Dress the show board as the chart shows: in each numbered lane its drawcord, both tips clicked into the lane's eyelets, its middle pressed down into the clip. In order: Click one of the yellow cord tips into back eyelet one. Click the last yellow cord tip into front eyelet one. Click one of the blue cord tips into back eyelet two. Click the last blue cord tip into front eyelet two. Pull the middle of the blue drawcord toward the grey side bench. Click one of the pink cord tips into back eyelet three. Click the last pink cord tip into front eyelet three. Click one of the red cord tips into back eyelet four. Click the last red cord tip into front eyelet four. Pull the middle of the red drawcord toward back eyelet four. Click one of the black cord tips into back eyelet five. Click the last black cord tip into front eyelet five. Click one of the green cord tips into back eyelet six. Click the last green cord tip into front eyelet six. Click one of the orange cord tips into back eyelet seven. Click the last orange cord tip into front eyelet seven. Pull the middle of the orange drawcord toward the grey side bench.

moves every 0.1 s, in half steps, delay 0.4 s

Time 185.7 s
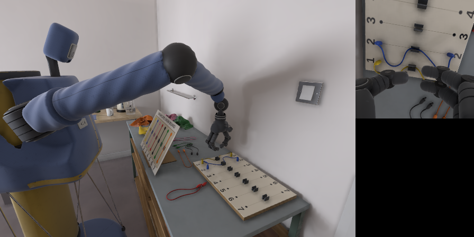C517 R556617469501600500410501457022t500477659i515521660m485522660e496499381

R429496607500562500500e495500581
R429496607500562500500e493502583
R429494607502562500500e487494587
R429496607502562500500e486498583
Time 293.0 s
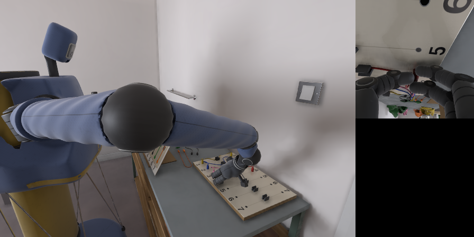C517 R550635421478581555408501462000t500488658i515510659m485501653e480522315

R492518492
R495516497
R497514503
R497514505
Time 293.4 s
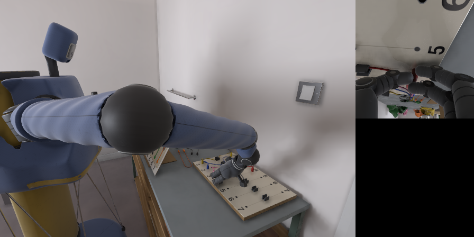C517 R550635421478581555407501462000t500485659i515510659m485499652e479522314

R497514505
hold
hold
R496504501
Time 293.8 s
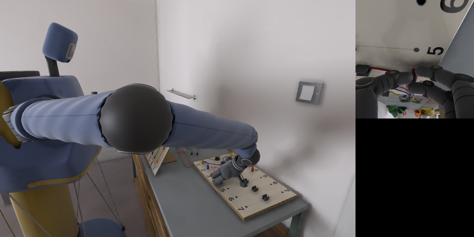C517 R550635421478581555408501462000t500485659i515510659m485499652e479522314

R496496501
R498496501
R499500504
R499506506
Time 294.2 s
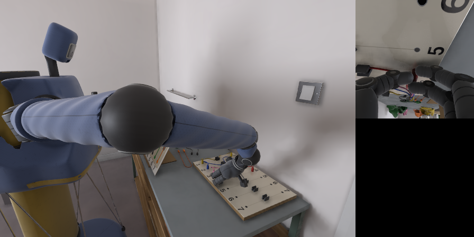C517 R550635421478581555408501462000t500486659i515510659m485499653e479522314

R498514508m500501503
R499518506
R497520503
R495520503
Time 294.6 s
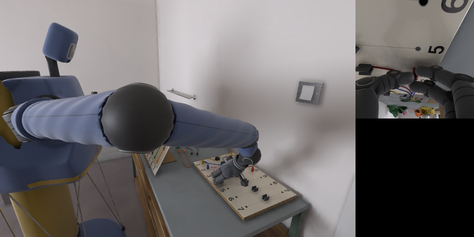C517 R550635421478581554407500462000t500487659i515510659m485501656e479522315

hold
R496520501
hold
hold
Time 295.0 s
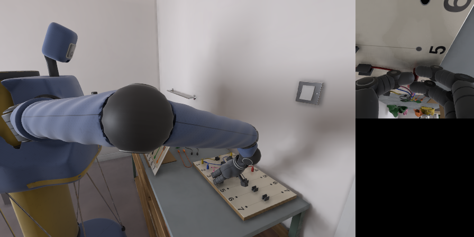C517 R550635421478581555408501462000t500487658i515510659m485501655e480522315

R495514503t500501499i500501500m500503505
R495510503t500496500i500505501m500510506
R495504503t500491500i500511501m500519506
R495498503t500489501i500511500
R493482503i500508500m500519506e500490502
R495466503498500500500m500520506e499478506
R508454508491496496500t500499500
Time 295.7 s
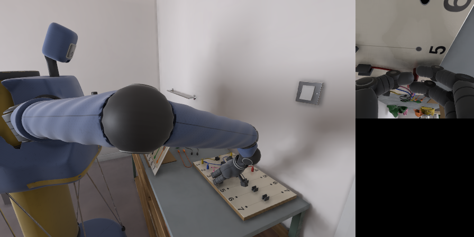C517 R550635421478581555407500462000t500485658i515513660m485502654e480522315

R523452514481490491500m500502500
R538466521472486487500m500496499
R548482524467482484500e548460608
R559490528458476478500e557482625
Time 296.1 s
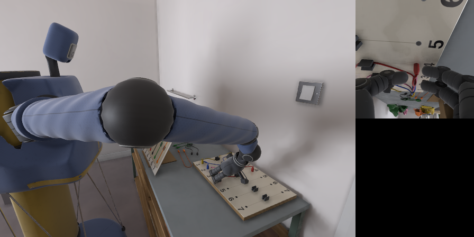C517 R550631421478581554408500462025t500476659i515522660m485525661e479519315

R564492532453474474500e556492635
R560490533457476473500e545480632
R549490528462480477500e530474616
R537490519472484481500e518476589
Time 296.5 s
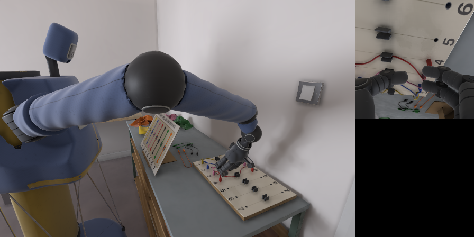C517 R559625424482592535412501452024t500476659i515523660m485524660e485508330

R523496514481490485500e512488560
R513498505e507496532
Re505502515
R498496501499498498500
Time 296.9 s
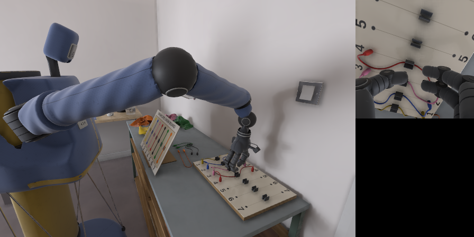C517 R572624429495600506421500438024t500476659i515523660m485523660e493504354

hold
hold
R500514502
R500532502
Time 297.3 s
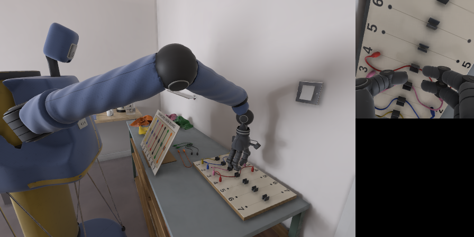C517 R575624430499600501423500436024t500476659i515523660m485523660e494501362

R500544502
R500542502
R498534501
R498524501
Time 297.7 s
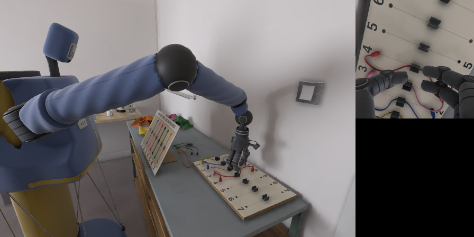C517 R575626431500600500424500435024t500476659i515523660m485523660e494501362

R496518501
R498514501
R498508501
hold
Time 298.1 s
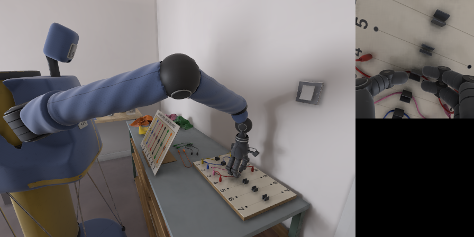C517 R575635431500600500424500435024t500476659i515523660m485523660e496507363

hold
R498482501i500499500
R498462501t500502499i500498499m500498499
R498438501500502500500
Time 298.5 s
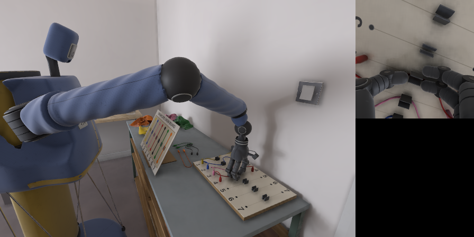C517 R575638431500600500424500435024t500476659i515523660m485523660e497509363

R495428505m500498500
R490428516500506500500t500500501i500500501m500500501
R483434529498510500500t500499501
R475452545498516501500
R467470560500520502500e503492530
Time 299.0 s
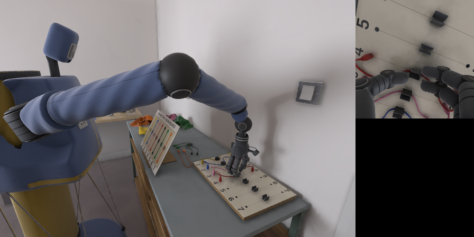C517 R575631431500600500424500436021t500477658i515521659m485522659e496505362

R458486574500526500500e507500532
R451490585500530500500
R444494596500534500500
R440494607500538500500
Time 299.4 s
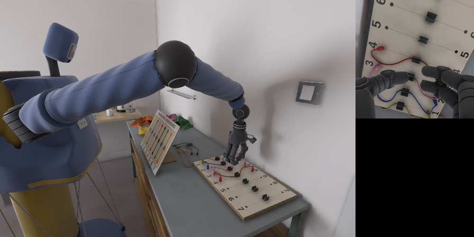C517 R572618436501600500419500441022t500477659i515521660m485522660e494499363

R436492612500540500500e514512563
R436492612500540500500e505488575
R436494612501540502500e502486579
R437492610502540500500
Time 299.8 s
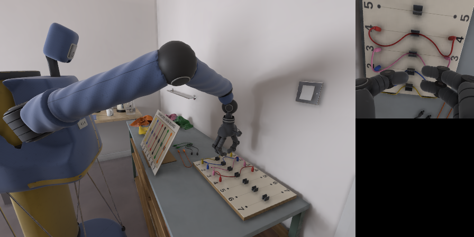C517 R562616453501600500408501460022t500477659i515521660m485522660e495499370

R443492602502538500500e507512567
R447494592500534500500e497492573
R454502582500528500500e496492569
R459510570500524500500e501510556
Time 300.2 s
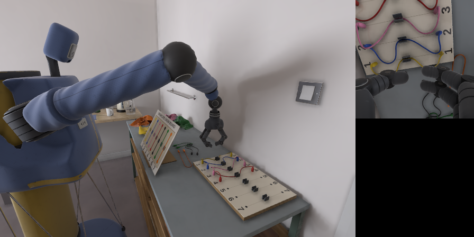C517 R549615476500600500401500488022t500477659i515521660m485522660e496497385

R469528552502520500500e509532539
R477544538502514500500e511540529
R487544521
R493534511500502500500
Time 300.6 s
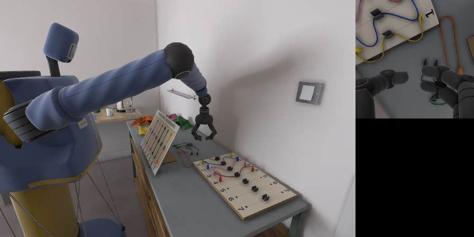C517 R538615496501600499401501514022t500477659i515521660m485522660e496496399

R497516503
hold
R498496501
hold
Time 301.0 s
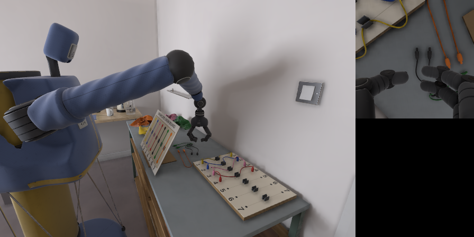C517 R533623504500600500403500524022t500477659i515521660m485522660e497501406

R497498503
R494502517
R488506534
R483510555
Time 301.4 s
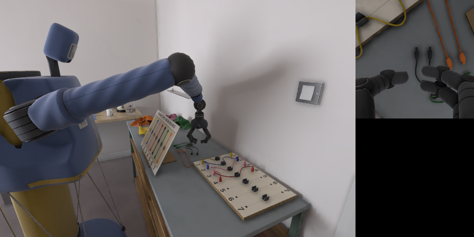C517 R533625505500600500403500524022t500477659i515521660m485522660e498503407

R476512574
R470516592
R466518599e487524589
R470518592e483520587
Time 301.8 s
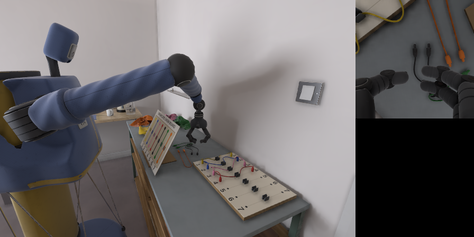C517 R532626508500600500403500524022t500477659i515521660m485522660e498504410

R476512576
R481508555
R487506536
R494502517
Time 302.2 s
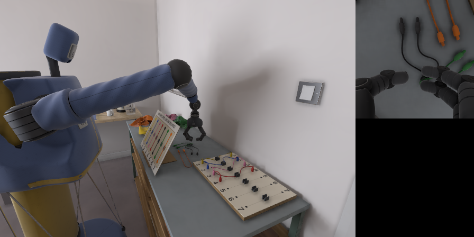C517 R526630526500600499403500524022t500477659i515521660m485522660e496508426

R497500505
hold
hold
hold
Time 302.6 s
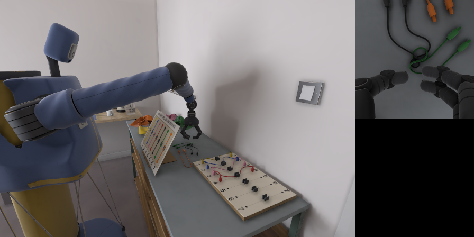C517 R522632538500600499403500524022t500477659i515521660m485522660e493511438

hold
R498498500
hold
hold
R498498500
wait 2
R498478500
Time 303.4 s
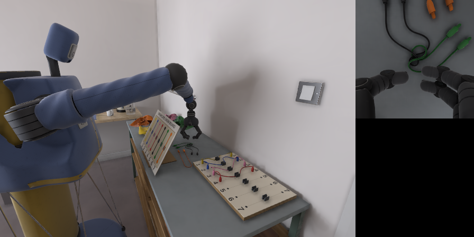C517 R522633539500600500403500524022t500477659i515521660m485522660e493511438

R499458498
R500440492
R503434480
R509440461500496500500
R516456442500494500500
R521472427500494502500e509476436
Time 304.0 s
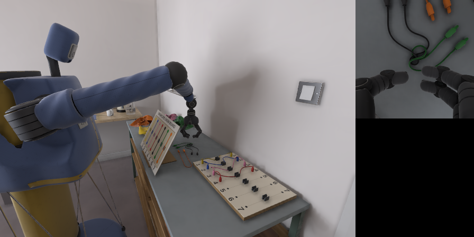C517 R522629538500600500403500524022t500477659i515521660m485522660e492509437

R523484419500494502500e510482432
R521494421500494500500
R520504427500494500500
R517524438498494500500
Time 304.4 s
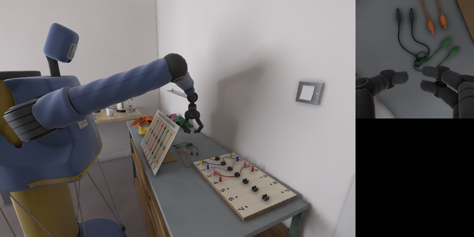C517 R524617531501600500402501522022t500477659i515521660m485522660e493501429

R513540454498496500500
R506544475
R502534490500498500500
R499520498
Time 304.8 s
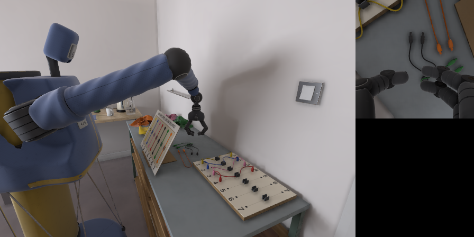C517 R529616514500600501402500518022t500477659i515521660m485522660e495498413

hold
hold
hold
hold
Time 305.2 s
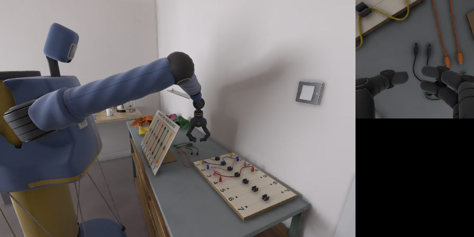C517 R532625507500600500401500515022t500477659i515521660m485522660e497503409

hold
R497498503
hold
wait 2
R498512501
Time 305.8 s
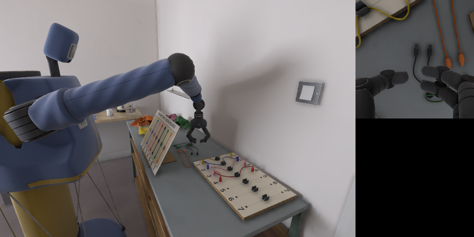C517 R532626507500600500401500515022t500477659i515521660m485522660e498503408

R497530503500498500500
R495550503500496500500e507528514
R495558503500496500500
R494556501500496500500
R496548499
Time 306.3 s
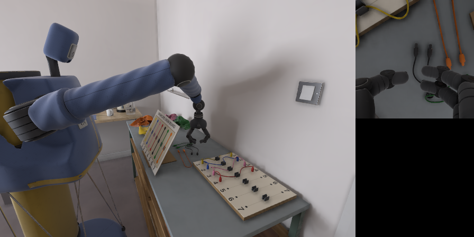C517 R532628507500600500401500515022t500477659i515521660m485522660e498504408

R497532497
R496522493
R497508487
R496502481
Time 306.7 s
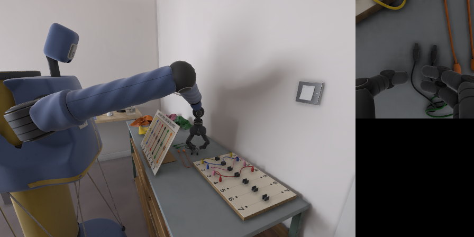C517 R531639508500600500401500512022t500477659i515521660m485522660e499510410

R495498478
R495498478
R495498478i500501500
R496498483
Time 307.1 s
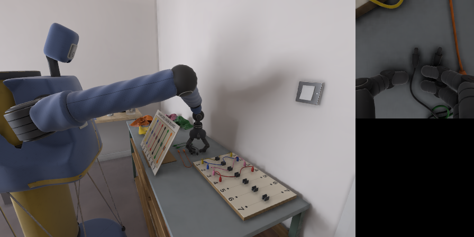C517 R531644505500600500401500512022t500477659i515521660m485522660e500513409

R496498489
hold
hold
hold
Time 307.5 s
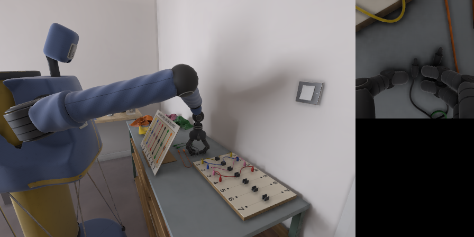C517 R530644501500600501401500512022t500477659i515521660m485522660e501513404

hold
Rt500505500i500495500m500495500
hold
Ri500495500m500495500
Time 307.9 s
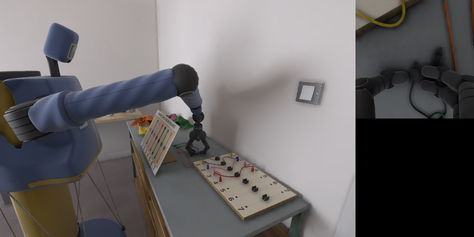C517 R530644500500600500401500512022t500477659i515522660m485522660e501513403

Rt500503500i500495500m500495500
Rt500503500i500495500m500495500
Rt500503500i500495500m500495500
Rt500504500i500495500m500495500
Rt500499500i500501500m500495500
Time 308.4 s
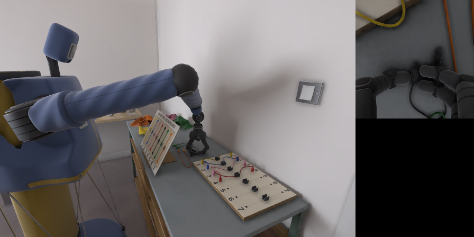C517 R530644500500600500401500512013t500481658i515517660m485517660e501513403

Ri500501500m500495500
Rm500494500
Rm500494500
Rt500501500i500499500m500499500
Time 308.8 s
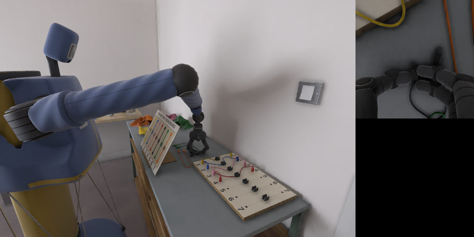C517 R530643500500600500401500512005t500484659i515513660m485511660e501513403

Rt500504499i500497499m500499499
Rt500505498m500499498
R498496501
R498488501
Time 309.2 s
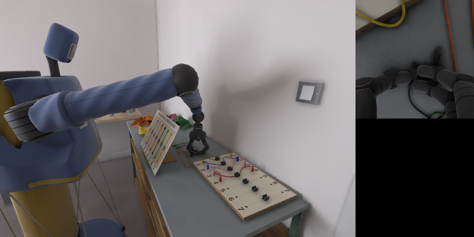C517 R530643500500600500401500512005t500482659i515514660m485506661e501513403

R498480501
R498474501
R498468501
R498460501
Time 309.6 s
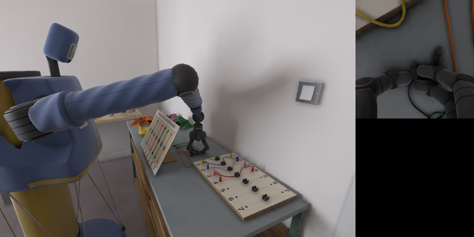C517 R530643500500600500401500512003t500484658i515513660m485506660e501513403

R500458502e493474504
R500464502
R498476501
hold
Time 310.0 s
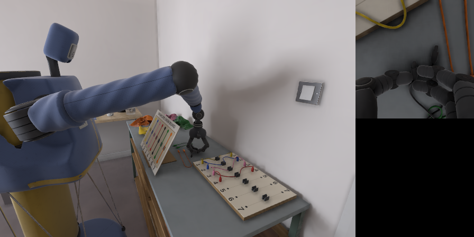C517 R530639500500600501401500512003t500484658i515513660m485506660e500510402

hold
hold
hold
hold
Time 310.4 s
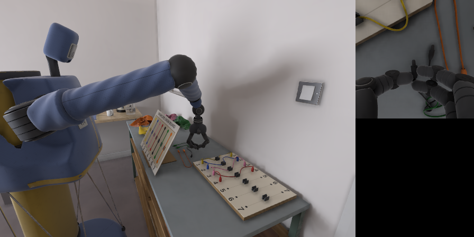C517 R530632500500600500401500512001t500485658i515513660m485505659e499505402

hold
hold
hold
hold
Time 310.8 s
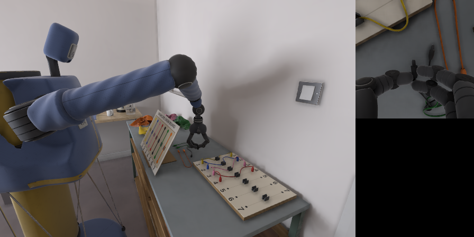C517 R530632500500600500401500512001t500485658i515513660m485505659e499505402

R499482506498494500500
R499466512498488500500
R500444518500482500500
R499434520500478500500
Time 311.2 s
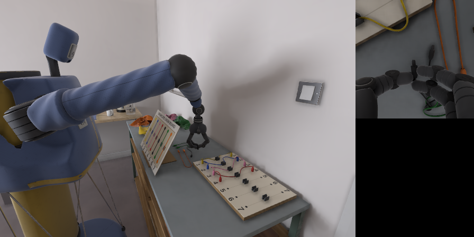C517 R530632500500600500401500512001t500485658i515513660m485505659e499505402

R503424523500474500500
R502422527500472500500
R501422531500470500500e476450533
R501422531500470500500e473448537
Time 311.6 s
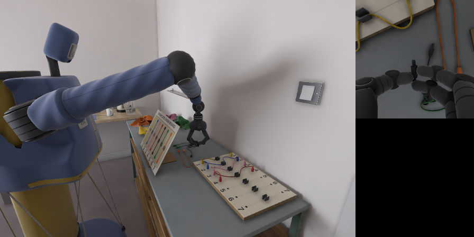C517 R530626502500600500400500504001t500485658i515513660m485505659e497501403

R499422531500470500500
R499424531500470500500
R500426533498470500500
R499426537498472500500
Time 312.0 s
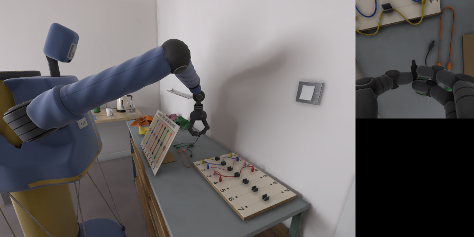C517 R531610507500600500401500484001t500485658i515513660m485505659e493490408

R497430536500472500500
R499436531500474500500
R501450523500480500500
R498466516500486500500
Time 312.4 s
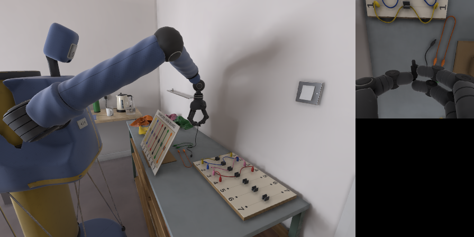C517 R532594513500600500407500463001t500485658i515513660m485505659e486480415

R498482510
hold
R498498501
hold
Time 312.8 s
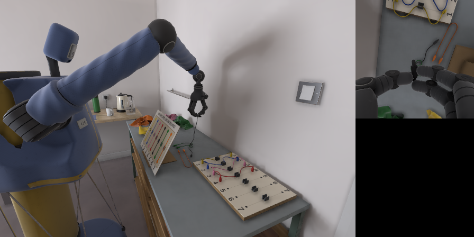C517 R532581519500600500416500446001t500485658i515513660m485505659e481472422

hold
hold
hold
hold
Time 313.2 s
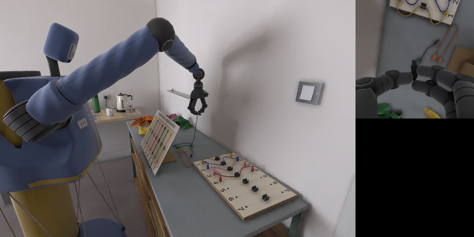C517 R532579520500600500417500444001t500485658i515513660m485505659e479471423

hold
hold
hold
hold
